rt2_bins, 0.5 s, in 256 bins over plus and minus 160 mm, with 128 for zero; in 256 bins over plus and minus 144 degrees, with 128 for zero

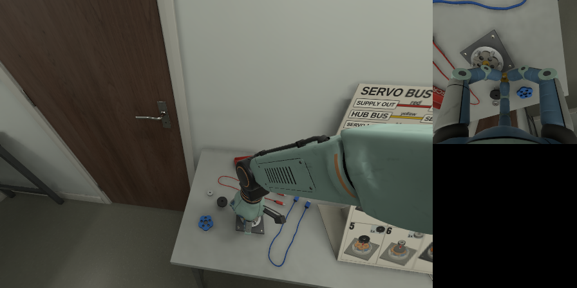R 324 156 71, 1 -2 -100, -51 86 -2, 12, tips 0 -14 132, 12 7 131, -12 7 132. Base. Camera 61 221 625, 74 10 -66, 13 -99 0

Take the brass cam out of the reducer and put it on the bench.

0 76 154 106 126 127 128 255 128 128 128 128 128 128 128 128 128 128 128 128
